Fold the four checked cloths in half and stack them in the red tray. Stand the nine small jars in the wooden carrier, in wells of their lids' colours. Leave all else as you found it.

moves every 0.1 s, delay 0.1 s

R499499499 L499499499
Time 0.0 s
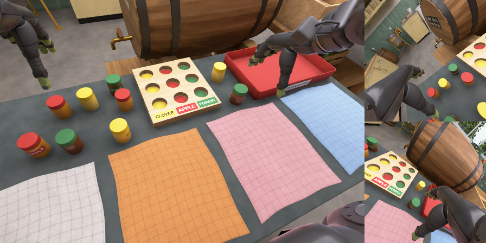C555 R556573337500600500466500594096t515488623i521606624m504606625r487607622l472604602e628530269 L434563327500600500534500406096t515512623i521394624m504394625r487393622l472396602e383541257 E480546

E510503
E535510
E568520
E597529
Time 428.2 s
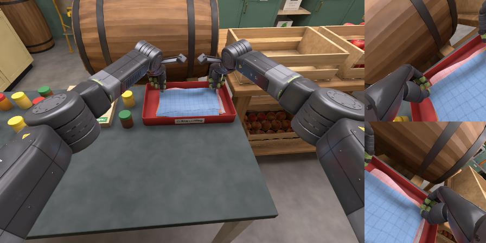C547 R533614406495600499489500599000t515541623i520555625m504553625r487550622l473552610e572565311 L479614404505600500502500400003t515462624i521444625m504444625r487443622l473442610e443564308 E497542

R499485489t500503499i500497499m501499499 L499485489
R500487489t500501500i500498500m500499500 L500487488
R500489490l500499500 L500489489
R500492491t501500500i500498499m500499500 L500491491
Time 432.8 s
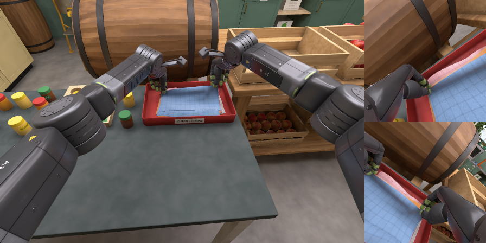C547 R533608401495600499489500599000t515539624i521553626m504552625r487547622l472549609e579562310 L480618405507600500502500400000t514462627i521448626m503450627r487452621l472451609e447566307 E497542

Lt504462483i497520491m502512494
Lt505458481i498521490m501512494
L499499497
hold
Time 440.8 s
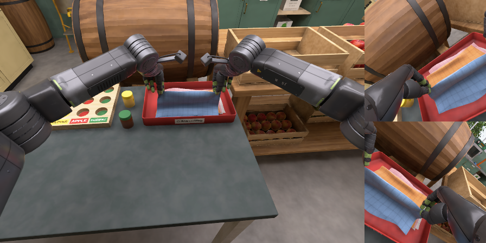C547 R533606388495600499489500599000t515539624i521553626m504552625r487547622l472549609e592562305 L480605387507600500503500400000t515459626i522448626m508450627r487453621l472451609e422563305 E497542

R499508508 L499508509
R499508508 L499508508
R499508508 L499508508
R500508507 L499509508
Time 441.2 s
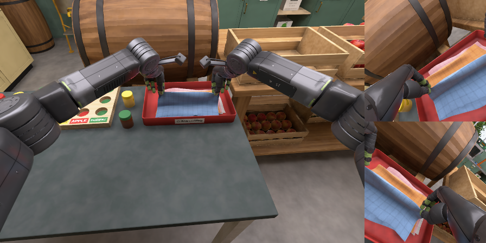C547 R533610391495600499489500599000t515539624i521553626m504552625r487547622l472549609e589563306 L480609391507600500502500400000t515459626i522448626m508450627r487453621l472451609e425565306 E497542

R500508507 L499509508
R500508507 L500509508
R499508508 L499508508
R499508508 L500508508
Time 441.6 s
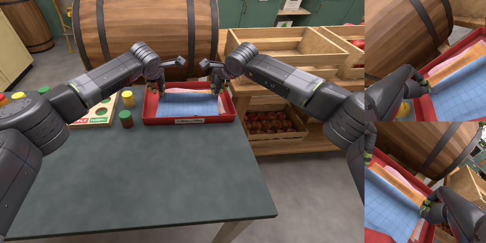C547 R533613395495600499489500599000t515539624i521553626m504552625r487547622l472549609e586565307 L479613395507600500503500400000t515459626i522448626m508450627r487453621l472451609e429566306 E497542

R499507507 L499508507
R499506506 L499508506
R499506506 L499507506
R500505505 L499505505
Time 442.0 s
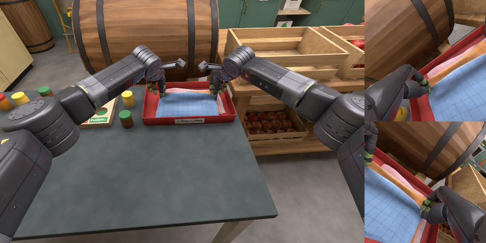C547 R533617398495600499489500599000t515539624i521553626m504552625r487547622l472549609e582566308 L479617398507600500503500400000t515459626i522448626m508450627r487453621l472451609e433567307 E497542

R499504504 L500504504
R500502502 L499503502
R500501501 L500502501
hold
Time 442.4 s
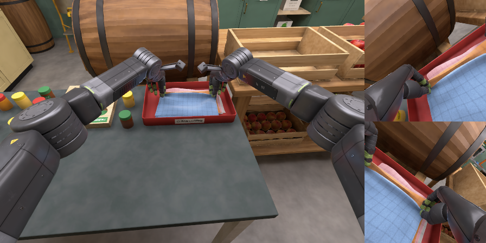C547 R533619401495600499489500599000t515539624i521553626m504552625r487547622l472549609e580567309 L479619401507600500502500400000t515460626i522448626m508450627r487453621l472451609e437568307 E497542

hold
R499499499
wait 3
Rt500501500i500501500m500501500r500501500l500501500 Lt503465484i497519491m497511494r500498500l500498501
Rt500495500i500506500m500507500r500508501l500506500 Lt502484493i499507497m496501497r500492501l499492501
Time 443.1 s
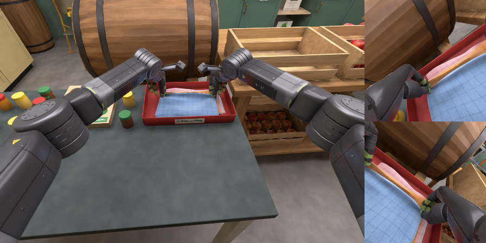C547 R533620401495600500489500599000t515539624i521553626m504552625r487547622l472549609e579568309 L479620401507600500503500400000t515460626i522447626m508450627r487453621l472451609e437568307 E497542

Rt500490500i500512500m500511499r499520502l499515501 Lt500506498i499491500m497489499r500481502l501487501
Rt500488500i500513500m500511500r500515500l499516500 Lt499515499i498486500m498486498r500486500l500482500
Rm500510500r501508499l500514499 Lt500517499i498484500m499485499r501492499l500490500
Rr501505499 Lt500512500i499491499r500494499l501494499
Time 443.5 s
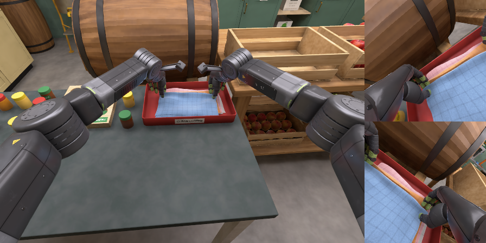C547 R533620401495600500489500599020t515529624i521565626m504563625r487564622l472564610e579568309 L479620401506600500503500400015t515467625i522437626m505438625r487437622l472435610e437568307 E497542

Ri500501500 Lt500504500i500498499m500497500l501497499
hold
L499498499t500499500r500499500l500498500
hold
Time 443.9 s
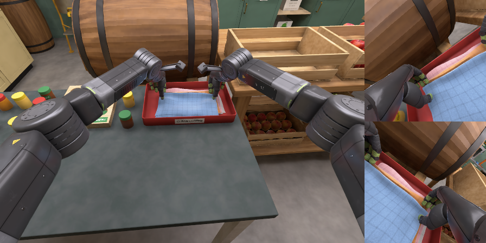C547 R533620401495600500489500599026t515526624i521568626m504568625r488568622l472570609e579568309 L479620401506600500503500400027t515475625i521432625m504433625r487432622l473431609e437568307 E497542

R500498500 L499498500
R499498501 L500498501
R499497501 L500497501
R499496501 L499497501
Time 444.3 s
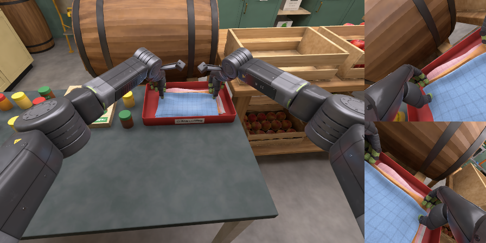C547 R533619401495600500489500599026t515526624i521568626m504568625r488568622l472570609e579567309 L479619402507600500503500400026t515474624i521432625m504433625r487432622l473430609e438568307 E497542

R500495501 L499496500
R499494501 L500494500
R499492500 L500492499
R499489499 L499490499
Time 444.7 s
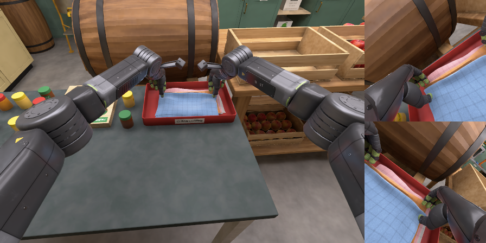C547 R533618402495600500489500599026t515526624i521568626m504568625r488568622l472570609e578567310 L479618402507600500503500400026t515474624i521432625m504433625r487432622l473430609e439567307 E497542

R500487498 L499487498
R500485497 L499485497
R500484495 L500484495
R500484493 L500484493e492491500
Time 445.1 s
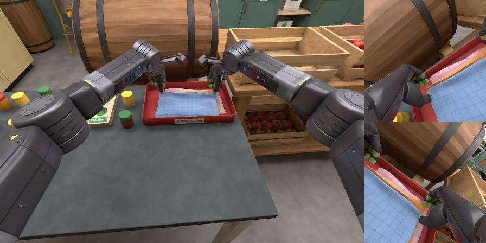C547 R533613402495600500489500599026t515526624i521568626m504568625r488568622l472570609e579565310 L479613402506600500503500400026t515474624i521432625m504433625r487432622l473430609e439565307 E497542

R500484491 L499484491
R500485490 L499485489
R499488492 L499489490
R499494495
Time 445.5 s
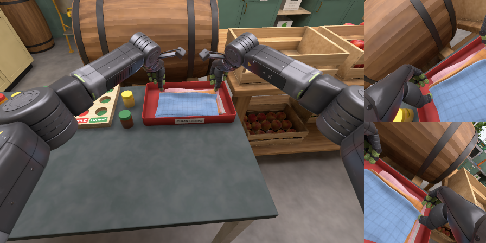C547 R533607399495600500489500599026t515526624i521568626m504568625r488568622l472570609e583562309 L479607399507600501503500400026t515474624i521432625m504433625r487432622l473430609e433562307 E497542

L499498498
hold
hold
hold
Lt500504501i500495502m500498501r500501499
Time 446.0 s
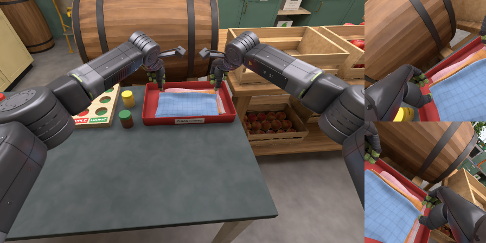C547 R533607398495600500489500599026t515526624i521568626m504568625r488568622l472570609e583562308 L479607398507600500503500400026t515474624i521432625m504433625r487432622l473430609e432562307 E497542

Lt499515502i501484502m500488502r501512493l501505499
Lt500527501i502470500m501474502r502525476l504520489
Lt500531498i502470498m502468500r502527455l506529471
Lt501524497m502473498r502515458l505523460
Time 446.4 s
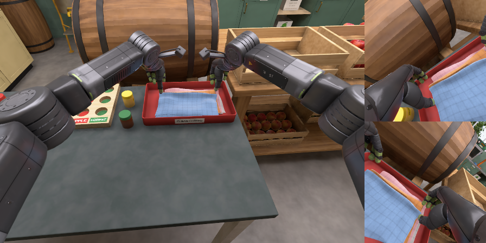C547 R533607398495600500489500599026t515526624i521568626m504568625r488568622l472570609e583562309 L479607398507600500503500400067t515494626i523409627m505414628r489452605l475445603e432562307 E497542

Li501490498r501502472l502511466
Lr500499492l500501480
Lr500500498
Lr500500498l500499497
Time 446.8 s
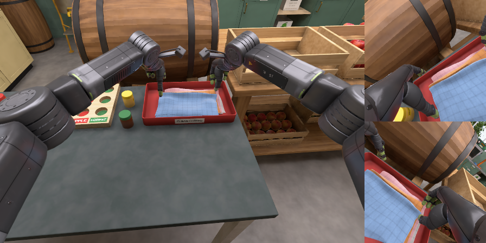C547 R533607398495600500489500599026t515526624i521568626m504568625r488568622l472570609e583562309 L479607398507600500503500400096t515512623i524395625m506394625r490461569l478461562e432562307 E497542

Rt500496501i500505501m500502501r500499499 Lr500499497l500500498
Rt500484502i501518502m500512502r500488493l502495499 Lr500500498
Rt500471501i502527501m501525502r501476476l505479489 Lr500500499
Rt500468498i503531498m502530501r502474457l507470470 Lr500500499
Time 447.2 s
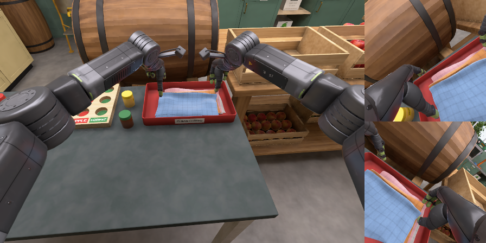C547 R533607398495600500489500599045t515517626i521579627m504575627r488560617l473566608e583562309 L479607398507600500503500400096t516512623i524396625m506394625r490460567l478461559e432562307 E497542

Rt500477496m502527498r501486454l505477461
Rr500497472l502490466
Ri500503499m501507498r500500491l500499480
Rr501500498l500501492
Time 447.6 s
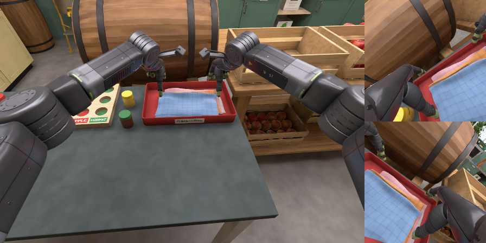C547 R533607398495600500489500599096t515489623i524605625m506606626r489540568l479538565e583562309 L479607398507600500503500400096t516512623i524396625m506394625r490460566l478461559e432562307 E497542

Rt500499500r501500498l500501497
hold
Rl500500499
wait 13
R501494495t500510501i500491501m500494500 L497494497500501500500t499490501i500506501m500506500
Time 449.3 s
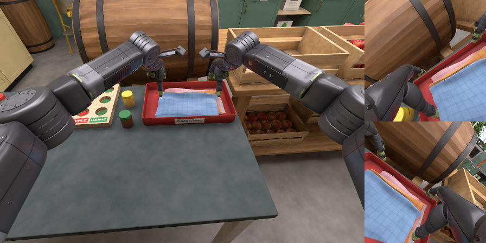C547 R533607398495600500489500599096t515488623i524606624m506607625r490540567l478539560e583562309 L479607398507600500503500400096t516512623i524396625m506394625r490460566l478461559e432562307 E497542

R503489491500499500500t500516501i500485501m500488500 L495490494500502501500t499485501i500511501m500511500
R505483485500498499500t500515501i500486500m500488500 L491484490500503501500t500485501i500510500m500512500
R506481478t500513500i500488500m500488500 L489482486500503502500t500488500m500512500
R509481470500498499500t500507500i500495500m500488500 L482482481500504502500t500494500i500507499m500512500
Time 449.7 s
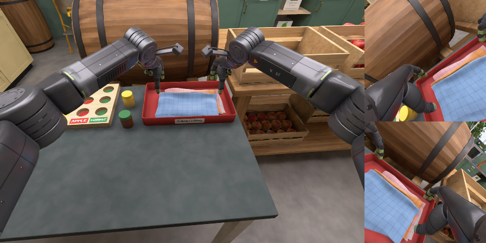C547 R534602394495600500488500599074t515503624i524590625m506595625r490540567l478539560e586560307 L477603396505600500500500400075t515497624i524408626m506405625r490460566l478461559e429561307 E497542

R512484463500497499500m500498500 L478484476500506502500t500495500i500501500m500501500
R514489459500496499500t501514500i500492500m500495500r500501498l501500498 L475489472500507501500t501485499i500506500m500505499r500499498l501500499
R514494457500496499500t500501500i500499500m500499500r500501500l501500500 L475493471500506501500t500498500i500503500m500503500r500499500l501500500
R514498457499495499500t500510499i500495500m500493499r500501499l500500499 L474497471499506501500t500502500r500500501
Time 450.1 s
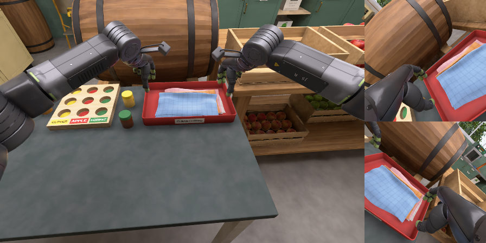C547 R539597380497600500484499599055t515514624i524582625m506587625r490540565l479539559e599558301 L468597387503600501492501400057t515485624i524413626m506413625r490460565l479461559e415560303 E497542

R514499457499495499500t499494500i500502500m500498500r500500501l500500501 L474498471499506501500i500502500l500500501e465500482
R514499456499496499500 L474499470499506500500i500502500m500501500e465499480
R514498456499496499500 L474498470500506500500
R515498456499496499500 L474498470500507501500
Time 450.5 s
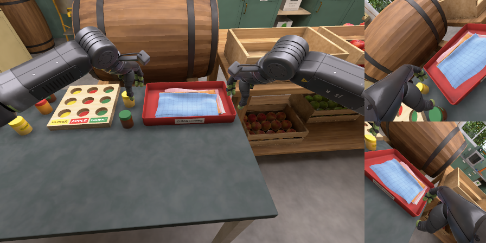C547 R545597363498600500478499598057t515511624i524583625m506584625r490540566l479539560e612558291 L458597375502600500484501401060t515490624i524416626m506416625r490460566l479461560e400560296 E497542

R515499457499496499500 L474498471500507501500
R513499461499496499500 L477498473499506501500
R511499466500496500500 L480499476499505500500
R509499471500497500500 L483499480499504500500
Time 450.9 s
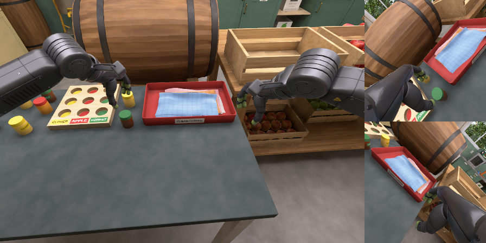C547 R551597345499600500472499596059t514510624i524583625m506584625r490540566l479539560e624558277 L447597363500600500474500403059t515490624i524416626m506416625r490460566l479461560e385561284 E497542

R508499476499498500500 L486498484500503500500
R506498482499498499500 L489498488500502500500
R504499487 L492499491500502500500
R502499493
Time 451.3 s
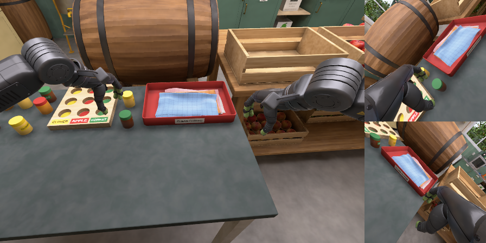C547 R554596338500600500470500595059t514510624i524583625m506584625r490540566l479539560e627557272 L443596359500600500471501404059t515490624i524416626m506416625r490460566l479461560e381561280 E497542

hold
L500499499
R500499499
hold
B501502500
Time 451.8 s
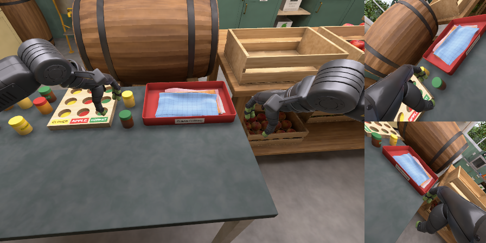C547 R554597337500600500470500595059t514510624i524583625m506584625r490540566l479539560e627557271 L442597358500600500471500404059t515490624i524416626m506416625r490460566l479461560e380561279 E497542

B502508500
B504516499
L497500499500500500500 B507525499
B510534499
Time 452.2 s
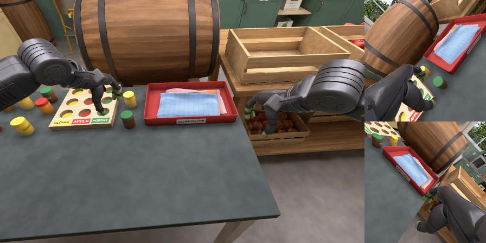C547 R554597337500600500470500595059t514510624i524583625m506584625r490540566l479539560e624557272 L442596358500600500471500404059t515490624i524416626m506416625r490460566l479461560e377561279 E497542

B511541499
L498500500 B513548498
B515553498
B517558497
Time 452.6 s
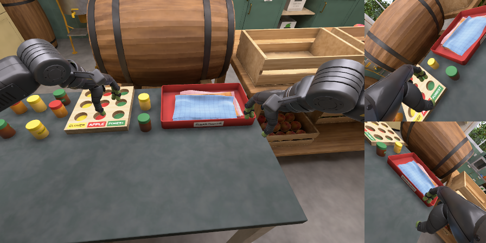C547 R554596337500600500469500595059t514510624i524583625m506584625r490540566l479539560e627557271 L442597358500600500471500404059t515490624i524416626m506416625r490460566l479461560e380561279 E497542

B517561497
B518563498
B518566498
B518566497
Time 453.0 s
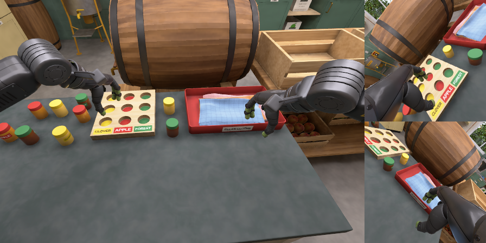C547 R554597337500600500470500595059t514510624i524583625m506584625r490540566l479539560e623557271 L442596358500600500471500404059t515490624i524416626m506416625r490460566l479461560e376561280 E497542

B518565497
B519564498
B517560498
B516556498
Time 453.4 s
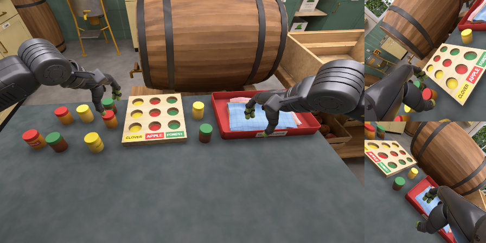C547 R554596337500600500470500595059t514510624i524583625m506584625r490540566l479539560e628557271 L442596358500600500471500404059t515490624i524416626m506416625r490460566l479461560e381561279 E497542

B514551498
B512544498
B510536498
B508529499
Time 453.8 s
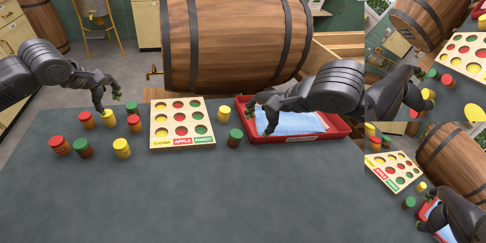C547 R555596337501600500470500595059t514510624i524583625m506584625r490540566l479539560e627557271 L443597358500600500471500404059t515490624i524416626m506416625r490460566l479461560e380561279 E497542

B506521499
B504513499
hold
hold
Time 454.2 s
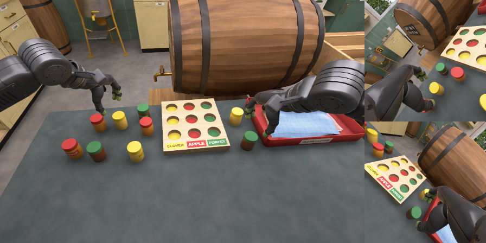C547 R555596337500600500470500595059t514510624i524583625m506584625r490540566l479539560e629557270 L443597358500600500471500404059t515490624i524416626m506416625r490460566l479461560e381561279 E497542

hold
hold
hold
hold
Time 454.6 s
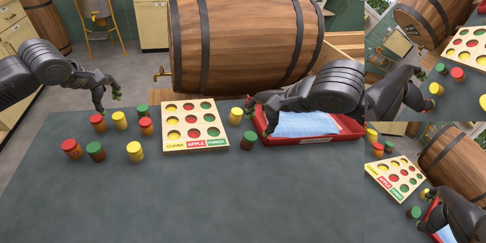C547 R554597337500600500470500595059t514510624i524583625m506584625r490540566l479539560e627557271 L442596358500600500471500404059t515490624i524416626m506416625r490460566l479461560e380561279 E497542

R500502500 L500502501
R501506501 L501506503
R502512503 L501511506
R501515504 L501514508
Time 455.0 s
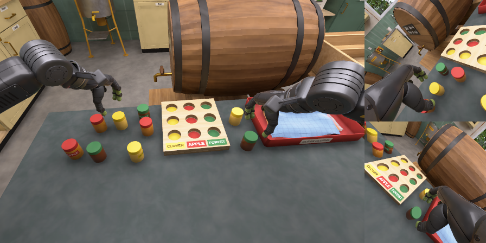C547 R555598338500600500470500595059t514510624i524583625m506584625r490540566l479539560e627558271 L442598359500600500470500404059t515490624i524416626m506416625r490460566l479461560e381562280 E497542

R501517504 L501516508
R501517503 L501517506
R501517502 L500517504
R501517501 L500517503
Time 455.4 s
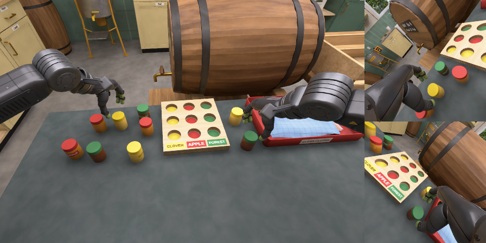C547 R555605340500600500470500595059t514510624i524583625m506584625r490540566l479539560e627560271 L443605362500600500471500404059t515490624i524416626m506416625r490460566l479461560e383565281 E497542

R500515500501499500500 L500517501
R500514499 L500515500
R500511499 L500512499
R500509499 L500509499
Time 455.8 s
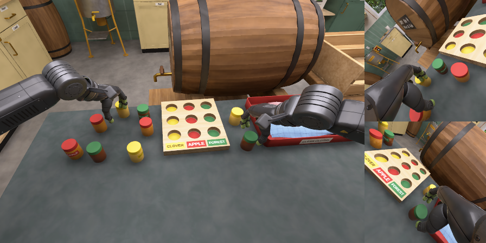C547 R555611340500600500469500595059t514510624i524583625m506584625r490540566l479539560e627562270 L443612363500600500470500404059t515490624i524416626m506416625r490460566l479461560e383568281 E497542

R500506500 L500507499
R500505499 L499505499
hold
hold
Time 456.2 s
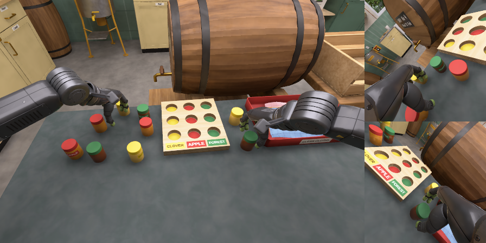C547 R555615340500600500469500595059t514510624i524583625m506584625r490540566l479539560e627563270 L443615363500600500471500404059t515490624i524416626m506416625r490460566l479461560e383569281 E497542

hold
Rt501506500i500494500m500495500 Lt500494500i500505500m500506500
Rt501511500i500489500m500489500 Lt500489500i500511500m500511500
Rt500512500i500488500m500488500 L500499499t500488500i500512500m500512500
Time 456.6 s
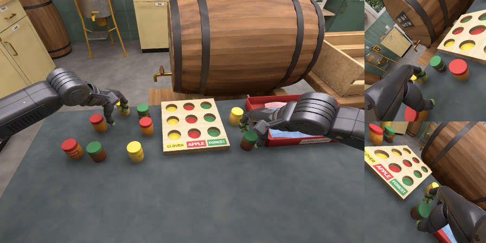C547 R555615340500600500469500595049t515515624i524578625m506579625r490540566l479539560e627563270 L443615363500600500471500404049t515485624i524421626m506422625r490460566l479461560e383569281 E497542

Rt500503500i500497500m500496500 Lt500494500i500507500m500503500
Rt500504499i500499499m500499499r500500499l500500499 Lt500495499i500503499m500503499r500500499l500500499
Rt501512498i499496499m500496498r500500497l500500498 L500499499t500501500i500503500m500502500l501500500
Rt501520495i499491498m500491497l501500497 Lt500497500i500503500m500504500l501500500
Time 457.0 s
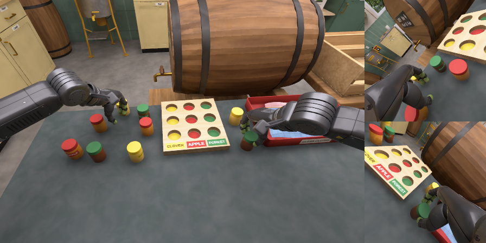C547 R555615340500600500469500595039t515520624i524574625m506575625r490540565l479539559e627563270 L443615363500600500471500404034t515478624i524429625m506428625r490460566l479461559e383569281 E497542

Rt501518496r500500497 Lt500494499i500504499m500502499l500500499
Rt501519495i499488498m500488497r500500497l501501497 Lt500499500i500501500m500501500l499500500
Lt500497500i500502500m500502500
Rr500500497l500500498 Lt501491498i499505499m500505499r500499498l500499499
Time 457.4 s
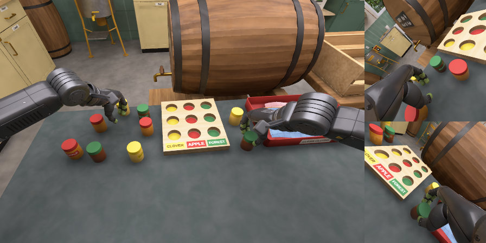C547 R555615340500600500469500595036t515522624i524573625m507574625r490540562l479539556e627563270 L443615363500600500471500404029t515475624i524432625m506430625r490460566l478461559e383569280 E497542

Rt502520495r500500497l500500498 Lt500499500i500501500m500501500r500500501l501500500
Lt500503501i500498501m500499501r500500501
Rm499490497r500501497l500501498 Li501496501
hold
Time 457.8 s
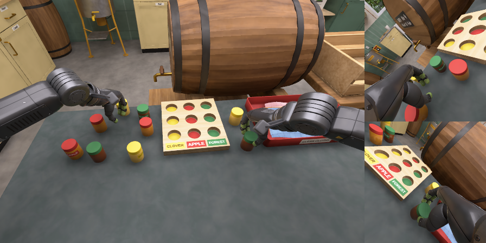C547 R555615340500600500469500595036t515521624i524572625m506573625r491541558l479540553e627563270 L443615363500600500471500404028t515475625i524432626m506432625r490460566l479461559e383569281 E497542

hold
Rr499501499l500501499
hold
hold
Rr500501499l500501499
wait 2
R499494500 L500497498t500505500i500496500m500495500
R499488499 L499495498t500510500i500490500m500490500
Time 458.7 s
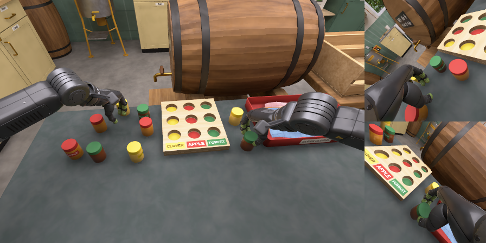C547 R555615340500600500469500595036t515521624i524572625m506573625r490542556l478542551e627563270 L443615363500600500471500404029t515475625i524431625m506431625r490460566l479461559e383569281 E497542

R500480499 L499493497t500514500i500486500m500486500
R500475499 L499491496m500489500
R497469503 L499488496
R494467507 L498486497
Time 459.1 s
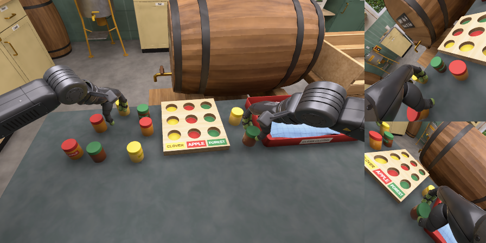C547 R555607340500600500469500595036t515521624i524572625m506573625r490542556l478542551e627561270 L443612362500600500471500404057t515489625i524417626m506417626r490460566l479461559e383569280 E497542

R488472516 L498485499
R483482523 L499485502e501491503
R480491528 L499486505
R479496530e479497529 L499487507
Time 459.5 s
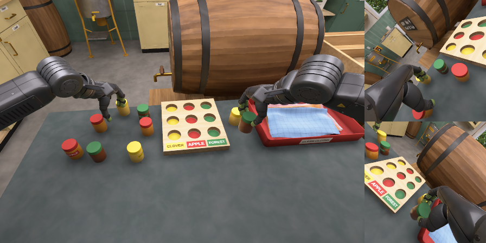C547 R550598348500600500469500595036t515521624i524572625m506573625r490542556l478542551e623559278 L442607363500600500471500404059t515490625i524417625m506416626r490460566l479461559e382566280 E497542

R479498530 L499489508
R478497530 L499490509
R478497530 L499492511500499500500
R479498530 L500494512
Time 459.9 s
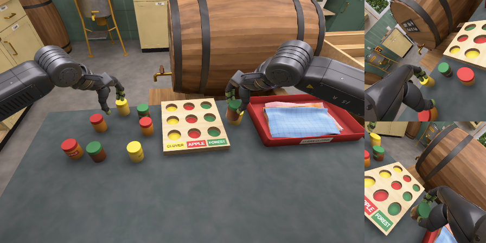C547 R541598362500600500469500595036t515521624i524572625m506573625r490542556l478542551e611559292 L442603367500600500471500404059t515490625i524417625m506416626r490460566l479461559e385564283 E497542

R479499530 L500497513
R479498530 L499498513
R479498530t501520496r500501500 L499500513
R479498529 L499501513
